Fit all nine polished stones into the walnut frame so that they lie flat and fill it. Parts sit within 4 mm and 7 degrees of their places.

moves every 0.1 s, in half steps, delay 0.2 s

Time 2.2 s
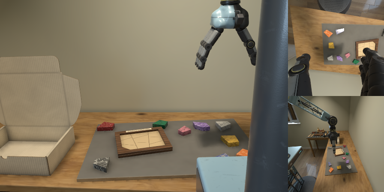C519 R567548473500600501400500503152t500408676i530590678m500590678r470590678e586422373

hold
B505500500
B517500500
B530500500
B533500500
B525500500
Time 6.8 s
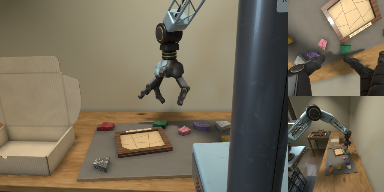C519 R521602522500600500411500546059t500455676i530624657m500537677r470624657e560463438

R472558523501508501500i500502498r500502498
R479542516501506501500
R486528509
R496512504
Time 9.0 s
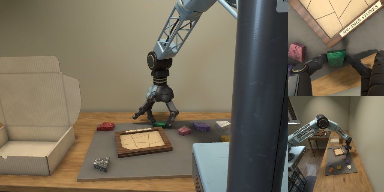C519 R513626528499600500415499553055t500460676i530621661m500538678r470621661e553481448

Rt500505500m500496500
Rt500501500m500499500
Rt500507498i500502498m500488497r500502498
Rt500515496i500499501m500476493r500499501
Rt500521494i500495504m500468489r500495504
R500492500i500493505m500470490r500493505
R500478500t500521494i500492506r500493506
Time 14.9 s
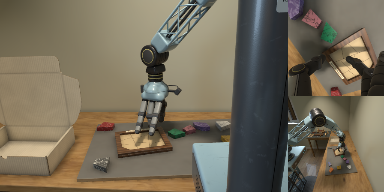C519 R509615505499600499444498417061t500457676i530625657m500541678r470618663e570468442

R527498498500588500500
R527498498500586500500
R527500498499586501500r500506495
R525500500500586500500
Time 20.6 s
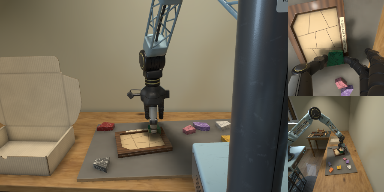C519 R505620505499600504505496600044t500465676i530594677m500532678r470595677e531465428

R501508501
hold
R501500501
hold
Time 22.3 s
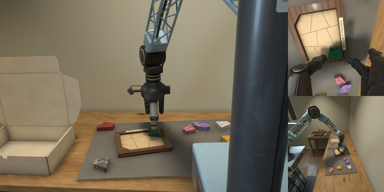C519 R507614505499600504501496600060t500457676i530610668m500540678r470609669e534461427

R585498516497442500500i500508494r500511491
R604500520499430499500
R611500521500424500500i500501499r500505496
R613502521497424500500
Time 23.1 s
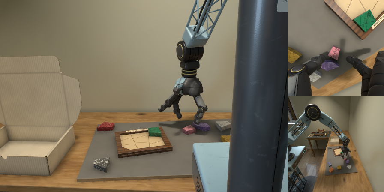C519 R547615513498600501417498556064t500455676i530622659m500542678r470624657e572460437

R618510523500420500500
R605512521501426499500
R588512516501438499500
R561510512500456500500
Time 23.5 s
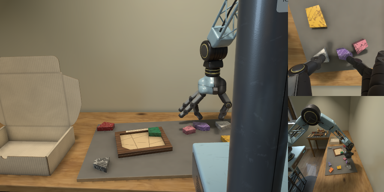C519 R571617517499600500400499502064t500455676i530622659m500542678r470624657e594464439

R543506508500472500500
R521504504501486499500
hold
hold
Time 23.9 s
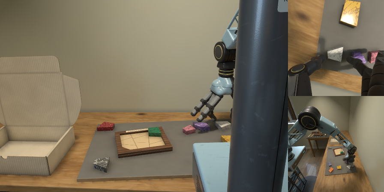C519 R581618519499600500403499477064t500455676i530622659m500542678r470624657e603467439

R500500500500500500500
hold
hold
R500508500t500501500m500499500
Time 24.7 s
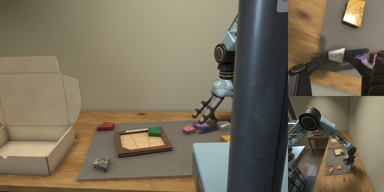C519 R581621519499600500403499477059t500457676i530621660m500539678r470624658e603469441

R500518500i500505496r500502498
Ri500504496r500503497
R499502499i500501499r500503497
Ri500502498r500505496
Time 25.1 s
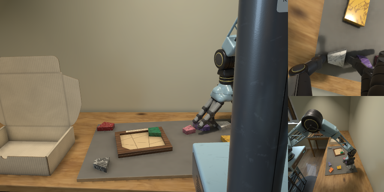C519 R581626519499600500403499477059t500457676i530624658m500540678r470621660e602471442

Rr500505496
Rt500502500i500502498m500499500r500504496
Rt500505500m500495500
hold
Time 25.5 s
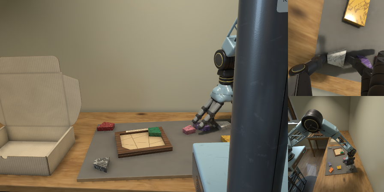C519 R581626519499600500403499477059t500457676i530623659m500540678r470624658e602471442

Rt500505500m500495500
Rt500505500m500495500
Rt500503499m500495499
Rt500511497i500499500m500483495r500495504
Rt500518495i500496503m500472491r500493506
R500498500t500519495i500493505m500471491r500492506
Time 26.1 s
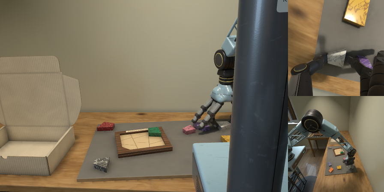C519 R581626519499600500403499477050t500462676i530622660m500535678r470624657e602471442

R500484500t500519495i500494504r500492506
R500470500i500497502m500473492r500492506
R500458500t500517495i500499500m500474492r500492505
R496456499t500517496m500475493r500492505
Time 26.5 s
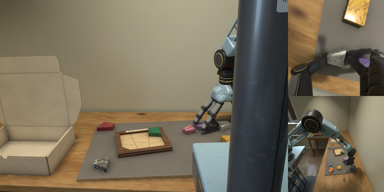C519 R581624519499600500403499477047t500463675i530608670m500534677r470615665e602469441

R483466492500502500500t500516496r500492505
R466478486m500476493r500492504
R439484480500504500500i500505497r500492504
R416484471t500515496r500493504
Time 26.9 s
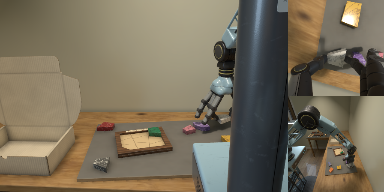C519 R579616518499600501402499478047t500463675i530603674m500534678r470605671e601464438

R398484465499504499500r500495503
R389486459499504499500
R383490459499506501500
R382492458499506501500
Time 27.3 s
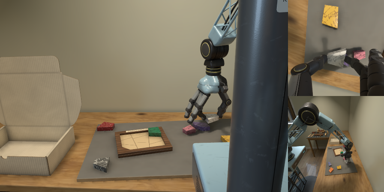C519 R560613512500600500402500481047t500463675i530607671m500534678r470597675e588460436

R383498456500506500500
R382500458500504500500e421492490
R383504459499504501500
R388508460500504500500
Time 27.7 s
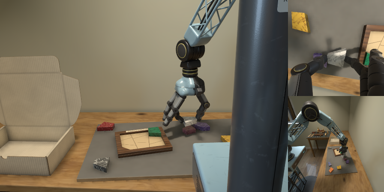C519 R535613503500600500401500485047t500463675i530607671m500534678r470596676e572457434

R401512465500504500500
R416510469500504500500
R445510480
R466510486500502503500
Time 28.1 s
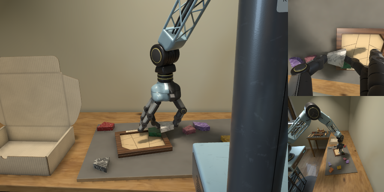C519 R512614495500600500401500488047t500463675i530608671m500534678r470596676e558458433

R483506495
hold
R500498500
hold
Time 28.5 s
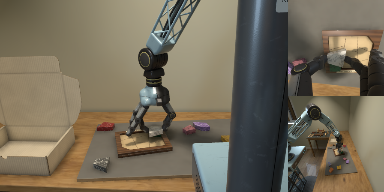C519 R505616493499600500401499489047t500463675i530608671m500534678r470596676e555460434

hold
R500504500
R499508499
R499510499
R500510500
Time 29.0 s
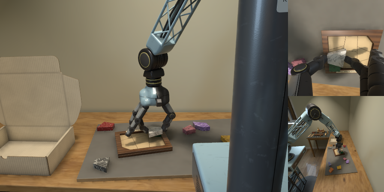C519 R505617493499600500401499489047t500463675i530608671m500534678r470596676e555460434

R501510499
R501510499
R500510500
R500510500501500501500
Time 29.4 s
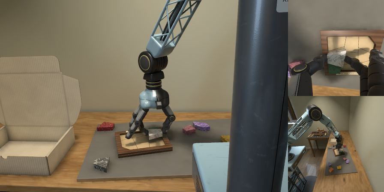C519 R505620493499600500401499489047t500463675i530608671m500534678r470596676e554461435

R500510500
R501506501
hold
hold
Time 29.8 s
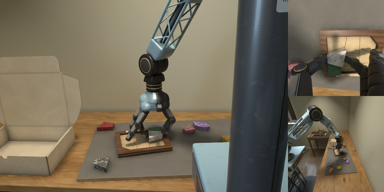C519 R505622493498600500401498489047t500463675i530608671m500534678r470596676e554463436

R501498499
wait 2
Rt500510498m500485496
R500498500t500502500m500496500
R500496500t500499500m500501500
R500494500
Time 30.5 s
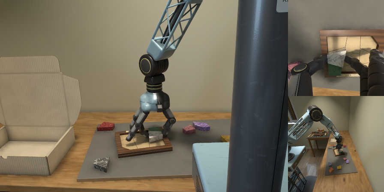C519 R505622493498600500401498489049t500463676i530608671m500535678r470596676e554463436

R501486499t500499500
R501478499t500499500i500501499m500501500r500502499
R503468500t500495500i500508494m500505500r500515492
R506464503500496500500i500511492r500520489
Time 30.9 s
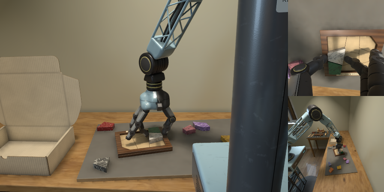C519 R505619493498600500401498489050t500462676i530607671m500536678r470596676e555461435

R519474510500490500500r500519488
R536490518499482499500i500506495r500512490
R560498533499468501500i500505495
R584500546499454501500i500507494r500505496
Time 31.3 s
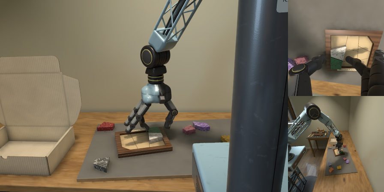C519 R509614495499600500402499482059t500458675i530617664m500540678r470617663e559458433

R605502552499444501500i500508494
R613506559499438501500
R617510561499436501500r500505495
R617514561499438501500i500501499
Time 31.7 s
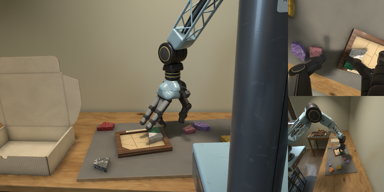C519 R530614505498600499416497446059t500457675i530624658m500540678r470621660e579462439

R601514554499444501500
R583514544499454501500r500503497
R557512530500468500500r500503497
R537508519500480500500r500503497
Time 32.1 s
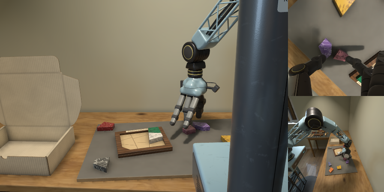C519 R551617516497600496445496417060t500457675i530623658m500540678r470620661e598471443

R517504508r500503497
R506502503501498499500r500503497
Rr500506494
R499498499500500500500
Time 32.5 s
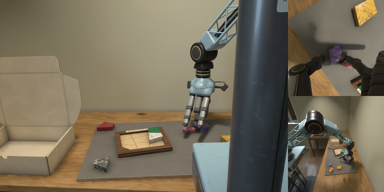C519 R557618519498600496453496412060t500457675i530623658m500540678r470618663e602474444

hold
R500500500
Rt500501500m500499500
R500508500t500505500m500495500
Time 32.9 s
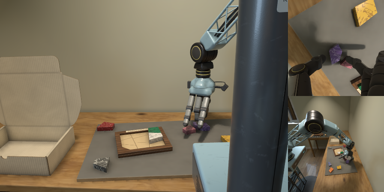C519 R557618519498600496453496412060t500457675i530623658m500540678r470619662e602474444

R501518499
R500528500
R500530500t500504500i500500499m500493499r500505496
R500526500t500501500i500502498m500499500r500506495
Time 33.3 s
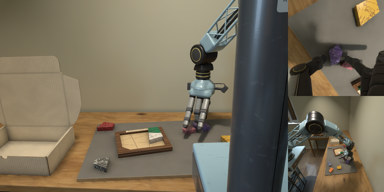C519 R556622519498600496453496412051t500461676i530623658m500536678r470619662e601476445

R500516500t500503500i500502498m500496500r500505496
R500508500t500500501m500502500r500503497
Ri500505496m500502500
Rt500499500
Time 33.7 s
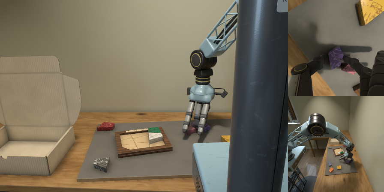C519 R557626519498600496453496412046t500464676i530621660m500533678r470624658e601478447

Ri500502498
Rt500503500m500499501
Rt500505500m500496501
Rt500505500
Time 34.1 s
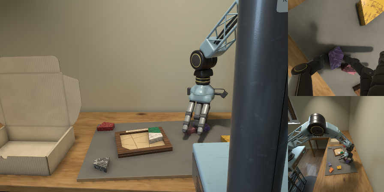C519 R557626519498600496453496412048t500463676i530625657m500535678r470624657e601478447

Rt500505500m500494500
Rt500501500m500498500
Rt500505498i500498502m500491497r500498502
Rt500510497i500493506m500484495r500493506
Rt500512496i500493506m500481494r500493506
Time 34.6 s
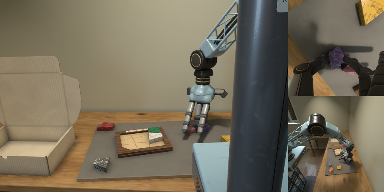C519 R557626519498600496453496412040t500467676i530624657m500531679r470624657e601478447

R500496500t500512496i500492506r500492506
R500486500t500514496i500492506m500481494r500492506
R500472500i500492506r500492506
R499460499i500492505m500480494r500492505
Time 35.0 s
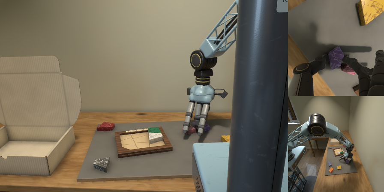C519 R556625519498600496453496412036t500469675i530616664m500529678r470616664e601477446

R496454496i500492505r500492505
R484464490t500515496i500493504m500477493r500492505
R467478482t500516495i500492504m500476491r500492505
R439486468500498500500
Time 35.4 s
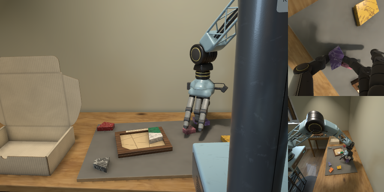C519 R556617518498600496453496412036t500469675i530606671m500529678r470606671e601472443

R415484456i500494503m500476492
R396484443500498500500i500494502m500477492
R387484441500496500500
R383490436
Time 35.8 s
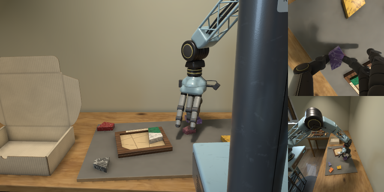C519 R541614511498600497454496412036t500469675i530598675m500528678r470599675e592467442

R383492436
R385498438500498500500
R385502438500496500500
R382506438
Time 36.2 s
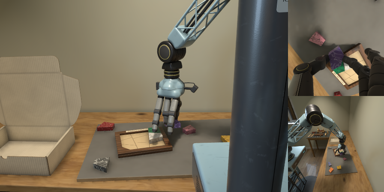C519 R517612498498600497455496411036t500469675i530594676m500529678r470599675e576464440

R385508441499498501500
R399510446499496501500
R419510454
R442510468
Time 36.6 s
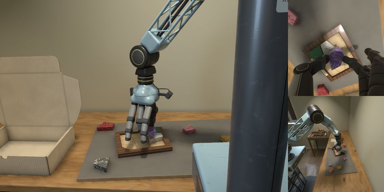C519 R492614485498600496457496410036t500469675i530594676m500529678r470599675e560465439

R463508481
R486504492
R497500497
hold
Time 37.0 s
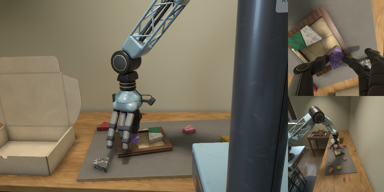C519 R481616479498600496458496409036t500469675i530594676m500529678r470599675e554466439

hold
hold
R500504500
R500508500501500501500
R500510500
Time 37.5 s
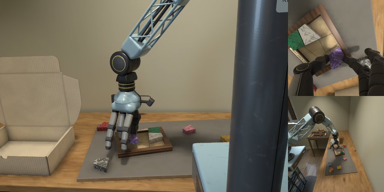C519 R481616479498600496458495409036t500469675i530594676m500529678r470599675e554467439

R501510499
R501510499
R501512499
R500512500
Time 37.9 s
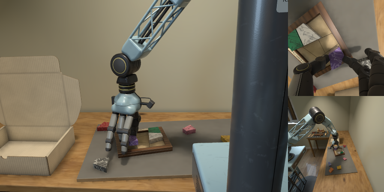C519 R480619479497600497458496409036t500469675i530594676m500529678r470599675e553468439

R500510500
R500508500
R500504497
R499502496
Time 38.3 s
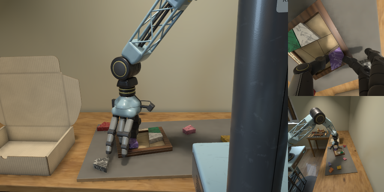C519 R480621479497600496458496409036t500469675i530594676m500529678r470599675e553469440

hold
hold
Rt500513497m500481494
R500500500t500505499m500492498
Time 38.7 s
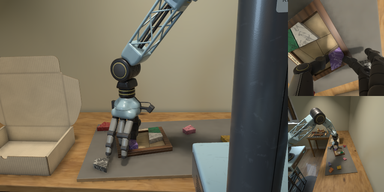C519 R480622479497600497458496409036t500469675i530594676m500529678r470599675e552469440

Rt500499500m500500501
R500496500m500501500
R501486499
R501474499t500499500m500500499
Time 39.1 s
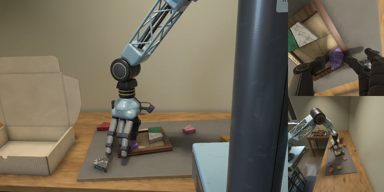C519 R480622479497600497458496409039t500468676i530594676m500530679r470599675e552469440

R500464500t500497500i500507497m500503500r500506497
R499464499500504500500t500493500i500515492m500507500r500514491
R493474490500512500500t500490500i500522488m500510500r500518488
R484488482500524500500i500517489r500516488
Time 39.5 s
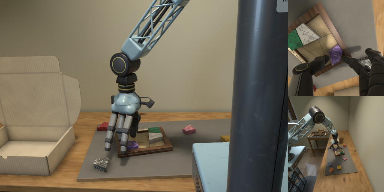C519 R480615479497600497457496410044t500465676i530601673m500532678r470605672e554465438

R473496468500542500500i500514490m500505500r500511491
R463500458500558500500i500509493r500507494
R453500445500570500500i500506495
R450504440499578499500
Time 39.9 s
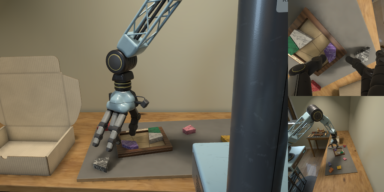C519 R475614473496600498433496426059t500458676i530623659m500540678r470622659e547461433

R447508440500580500500i500502498r500501499
R448512441500580500500
R455514448500570500500
R463512458500558500500
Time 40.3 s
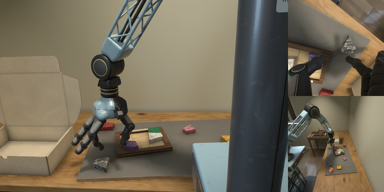C519 R463616460496600499403495475060t500457676i530622659m500540678r470624657e531458422

R474510469500540500500
R484508479500526500500
R493504490500512500500
hold
